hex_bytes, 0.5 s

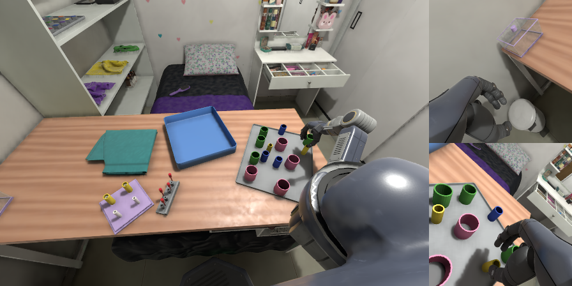R 420 564 507, -1 100 -1, -16 1 99, 32, tips 15 23 124, 24 70 126, 7 70 125, -10 40 66, -22 39 59. L -581 498 -19, 0 100 0, 98 0 -19, 29, tips 14 -25 124, 24 -69 125, 6 -69 125, -10 -40 66, -21 -39 60. Base. Head -26 49. Camera 664, 0 75 66, 100 0 0

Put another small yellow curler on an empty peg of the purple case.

6F281A8BA7F77F486CAA18008008008008008008008008008008008008008008008028047FE800800800B25800800800800800800800800800800800800800800800800800800800800
